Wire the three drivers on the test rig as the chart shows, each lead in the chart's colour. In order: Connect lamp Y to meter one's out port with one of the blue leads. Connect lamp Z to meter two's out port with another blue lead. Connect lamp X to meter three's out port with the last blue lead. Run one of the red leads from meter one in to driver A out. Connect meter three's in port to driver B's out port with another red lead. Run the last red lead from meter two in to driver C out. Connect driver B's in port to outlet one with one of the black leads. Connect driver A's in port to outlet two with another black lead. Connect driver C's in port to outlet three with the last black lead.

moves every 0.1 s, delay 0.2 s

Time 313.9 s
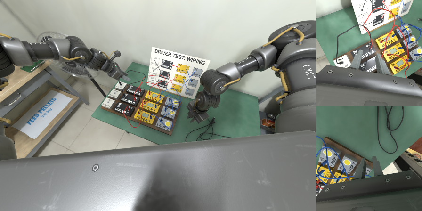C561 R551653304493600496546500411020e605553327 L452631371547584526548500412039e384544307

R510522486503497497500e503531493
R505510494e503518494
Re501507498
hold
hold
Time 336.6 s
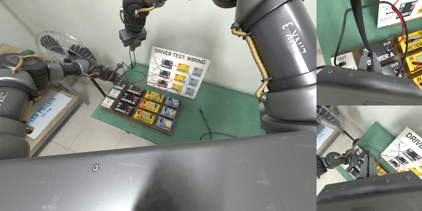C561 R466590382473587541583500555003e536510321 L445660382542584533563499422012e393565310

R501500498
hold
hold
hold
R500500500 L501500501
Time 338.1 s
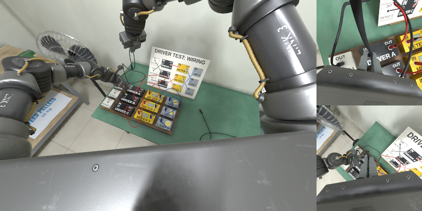C561 R465592383472587542583500555003e536512322 L445663382542584534563500422012e394567311

L501505499
L501506498
L501506498
L500506498
L500507498
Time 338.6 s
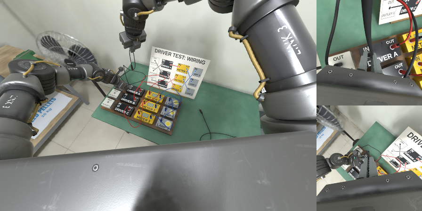C561 R465592383472587542583500555003e536512322 L445666382542584534563500422012e395570311

L499509497
L499510497
L499511497
L499512497
L499513497
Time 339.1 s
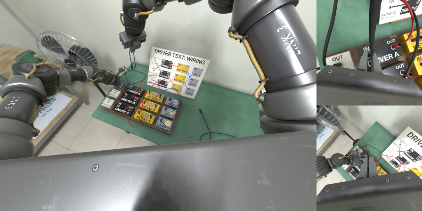C561 R465592383472587542583500555003e536512323 L445668383543583535563500422012e395572311

hold
hold
hold
L499505497
L500501498
L500499498
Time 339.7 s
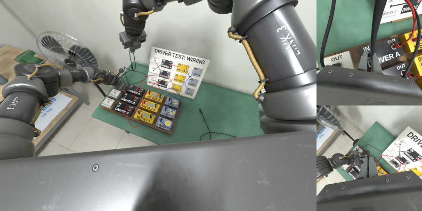C561 R465592383472587542583500555003e536512323 L445669383543583535563500422012e396573311

hold
L500498498
hold
hold
hold
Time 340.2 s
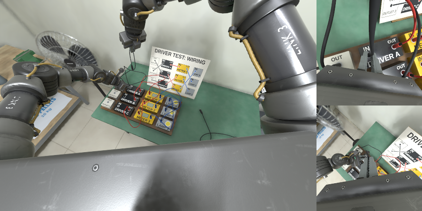C561 R465592382472587541583500555003e536512322 L445669381543584534563500422012e396572310

hold
L500498498500500500510
L500498498500500500509
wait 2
L500500499500500500510
hold
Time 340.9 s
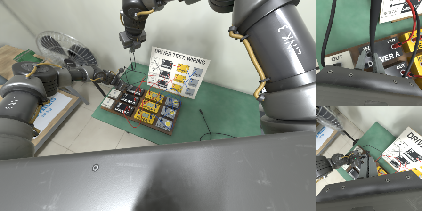C561 R465592382472587542583500555003e536512322 L445668382542584534563500422021e396572310

R501500500 L501501499
L501501499
L501500499500500501507
L500495498
L499490497
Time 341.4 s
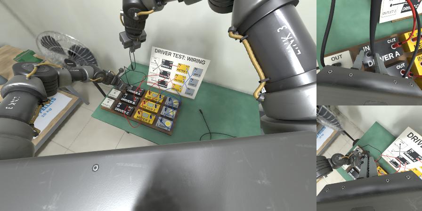C561 R465592383472587542583500555003e536512322 L445669382543584534563500422031e396572311

L495482495
L493473494
L491465492e481473495
L491460492500501499503e481469494
L493456495500503499500e485467495
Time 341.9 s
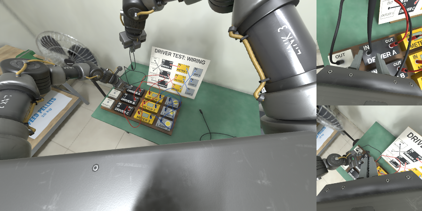C561 R465592383472587542583500555003e536512322 L443662380542584534563500422038e391567309

L497452500499506500500
L502449504499508500500
L505447507500508500500
L505448507500508500500
L505450507500508500500
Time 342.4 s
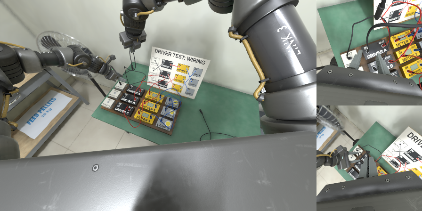C561 R466592383472587542583500555003e536512322 L440640379545584531557500418041e385550308

L504463505500506500500e507477502
L503475503e505484501
L502488501500501500500e504491501
hold
hold
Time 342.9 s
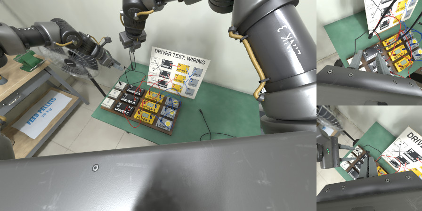C561 R465592383472587542583500555003e536512322 L442619383548584526548500412041e387537308

hold
hold
L504503500501499500500
L508508502501497500500
L513513504500494500500
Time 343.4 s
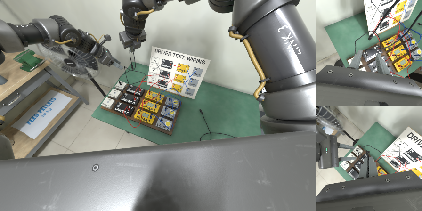C561 R466592383472587542583500555003e536512322 L442618383548584526548500412041e387536308

L516517507500492500500
L517518508500491500500
L518518508500492500494
L516513508501494501500
L515509508501496501490
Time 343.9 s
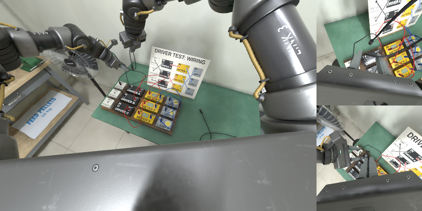C561 R465592383472587542583500555003e536512322 L448625386545584531557500418041e391542311

L514504509
L514501508
L511500507500500500497
L508500505
L505500502
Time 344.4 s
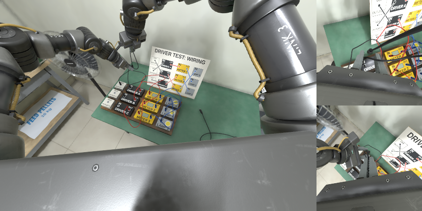C561 R465592383472587542583500555003e536512322 L456629391542584534562501421028e398546315

hold
hold
L500500498500500500472
hold
hold
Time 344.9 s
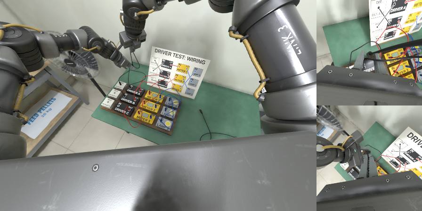C561 R465592383472587542583500555003e536512322 L458629392542584534562500421021e401546316

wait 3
L500499499
hold
hold
L500499498
hold
hold
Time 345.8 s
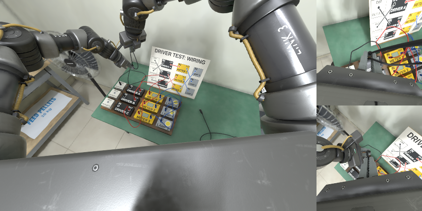C561 R466592383472587542583500555003e536512322 L457629392542584534562500421012e401546316

hold
R497502496500497500500 L495500495
R491505492500494500500 L486501490499502499500
R482511486500488500500 L472503483498503498500e476497489
R473515481500482500500 L461505477497504498500
R469520478500479500500e492521506 L454508473497505498500
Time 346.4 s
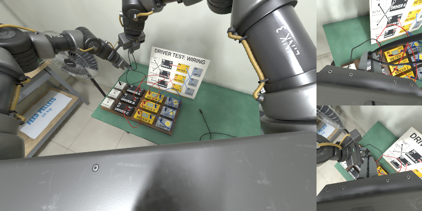C561 R464593381471587540581500558003e536512322 L455629390543584533561500421012e398546314

R468524477500478500500 L452511472497505498500
R470530479500478501500 L454517473498504498500
R473535481500478501500e488535506 L457523475500503499500
R478543484500478500500e487542506 L462530478502503501500
R482549486500479500500e489547505 L466536481503503503500
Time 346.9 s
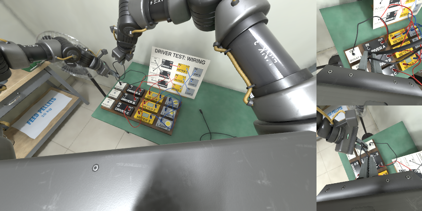C561 R448605371458587526553500585003e531522324 L431635377548584526555494416012e381547305

R488550490500480501500e490545503 L473538486503503503500
R495547493500483501500e495545503 L481538489502502502500
R502540498501486500500 L490533493502501502500e499525496
R506533499501489500500 L496526496
R506522500501492500500 L500517498
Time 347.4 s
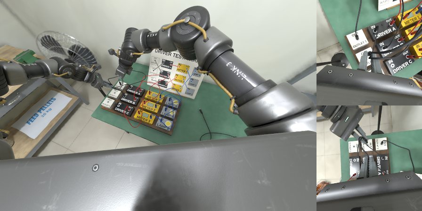C561 R441627366452587512524500597003e526543326 L417652370547584527551499414012e374556298

R505514499500495500500 L500511498
R502506499
L500501499
hold
hold
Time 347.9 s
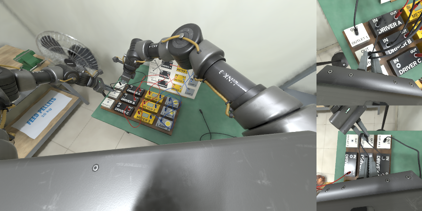C561 R443638366450587506511500599003e525553326 L416661369546584528551500414012e374563298

L501500499
hold
hold
R501499498 L501500499
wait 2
L501499499
hold
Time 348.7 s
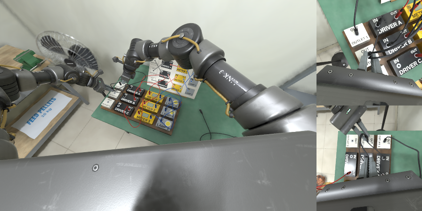C561 R443638366451587506512500599003e525552326 L416661369546584528551501414012e374564298

hold
L501503499
L500507499
L500509498
L500507499
L500506499
L500505499
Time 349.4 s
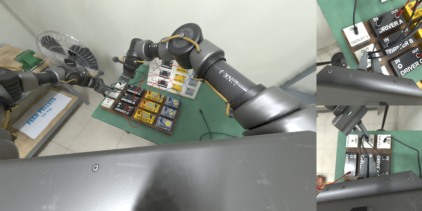C561 R443638366451587506511500599003e525552326 L416663369546584528551500414012e375565298

L500505498
L500506499
L500506499
L500507499
L500510499
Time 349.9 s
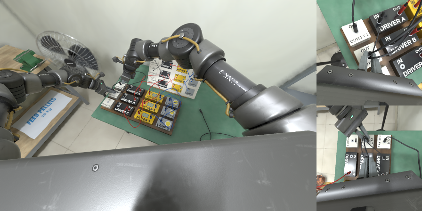C561 R442638366451587506511500599003e525552326 L416666369547584528551500414012e376568299

L499512499
L499514498
L499517498
L498518498
L498518498
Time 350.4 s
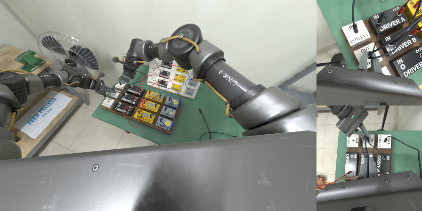C561 R442638367450587506511500599003e524553327 L415667371548583529551501414012e376569300

hold
hold
hold
R500501502
hold
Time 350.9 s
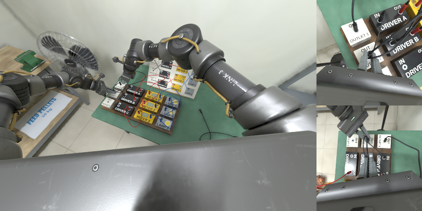C561 R442638367450587506511500599003e524553327 L415668371547583529551501414012e376570300

L499511497
L499507497
L499506497
L499508497
L499510497
L499512497
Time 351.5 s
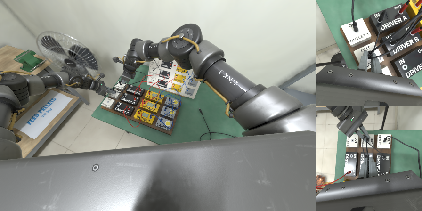C561 R443638366450587506511500599003e525553326 L415668370547583529551501414012e376570299

L499513497
hold
hold
hold
L499502502500500500500
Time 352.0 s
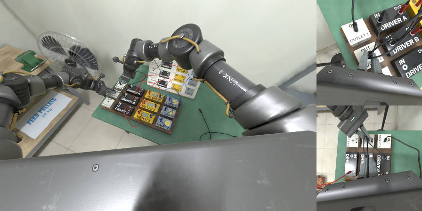C561 R442638367450587506511500599003e524553327 L415668371547583530551502414012e376571300

hold
hold
hold
L500500500500500500500
hold
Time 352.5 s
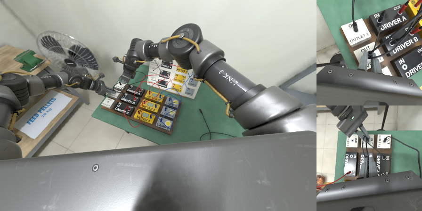C561 R443638366451587506511500599003e525553326 L416668370548583529550501414012e376570299

hold
hold
L501499499
hold
L501499499500500500500
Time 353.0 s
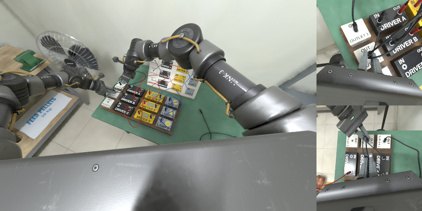C561 R443638366451587506511500599003e525552326 L416668369549582528550500413012e376570298

hold
L500499499500500500510
L500499499500500500509
hold
L501500499
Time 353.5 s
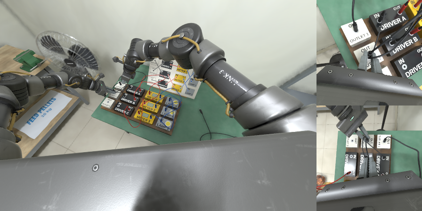C561 R443638366451587506511500599003e525552326 L416668369549583528550500414012e376570298

L501500499500500500503
hold
L501500499
L501505498498498502500
L501509498496496504500
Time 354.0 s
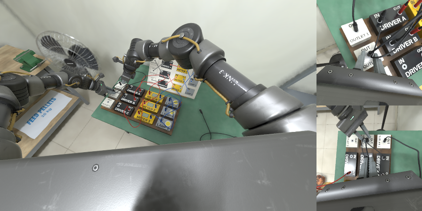C561 R443638366451587506511500599003e525552326 L416668369549582528550500414024e376570298

L502507498
L503501500
hold
hold
hold
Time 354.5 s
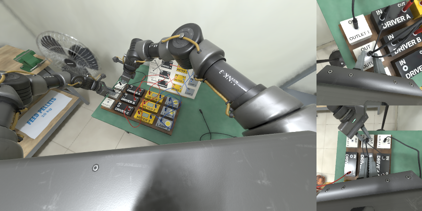C561 R443638366451587506511500599003e525552326 L416670369545585527553499415024e378571300

L502500499500500500476
hold
hold
L501500499
hold
hold
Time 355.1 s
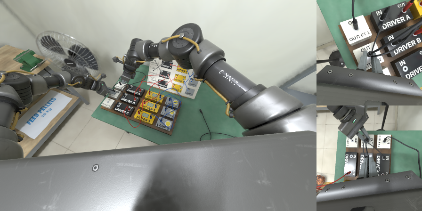C561 R443638366451587506511500599003e525552326 L416670369545585527553498415014e378571299

hold
hold
hold
hold
hold
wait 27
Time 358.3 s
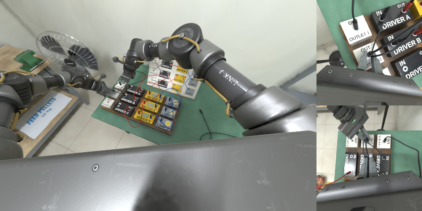C561 R443638366451587506511500599003e525552326 L416670369545585527553499416014e378571299

hold
hold
hold
hold
hold
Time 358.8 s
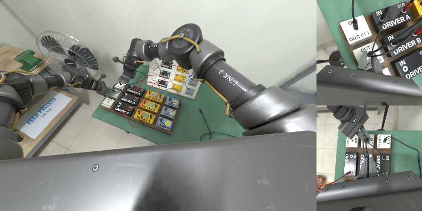C561 R443638366451587506511500599003e525553326 L416670369545585527553499416014e378571300

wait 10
L500503498
L500505498
L500507498
L499509498
L499511497
L499513497
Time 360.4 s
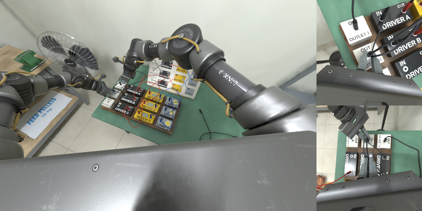C561 R443638367450587506511500599003e525553327 L416670370546584528553499415014e378572301

L499514497
L498515497
hold
hold
hold
hold
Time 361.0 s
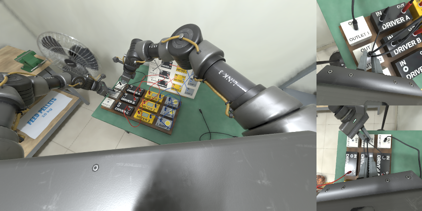C561 R442638367450587506511500599003e524553327 L415670371546584529553500415014e377572301

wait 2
L499511497
L500507498
L500504498
L501500499
hold
L501499499499500501500
hold
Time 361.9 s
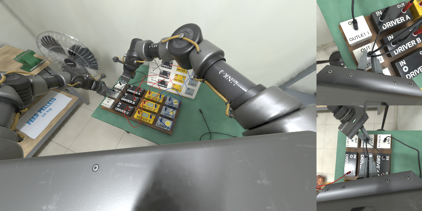C561 R443638366451587506511500599003e525553326 L416670370546585528553499415014e378571300

hold
hold
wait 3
L501499499500500500510
L501499499500500500506
hold
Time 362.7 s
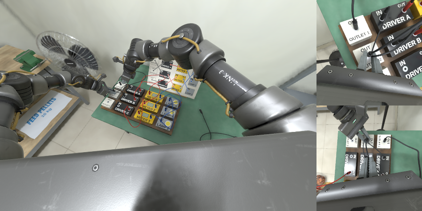C561 R443638366451587506511500599003e525552326 L416670369545585527553499415014e378571300

L500500500
L500500500500500500504
hold
hold
hold
L501498499
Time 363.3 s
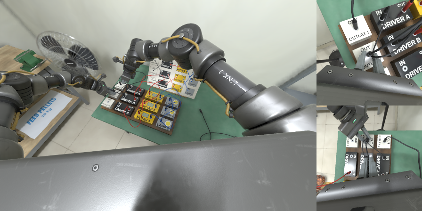C561 R443638366451587506511500599003e525553326 L416670369545585527553498415024e378571300

L501495500
L501493500
L502492500
L502493500
hold
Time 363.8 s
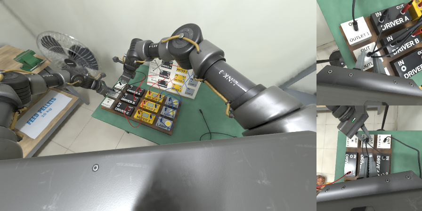C561 R443638366451587506511500599003e525553326 L416668370545585527553499415024e378570300

hold
L501500499500500500476
hold
hold
hold
hold
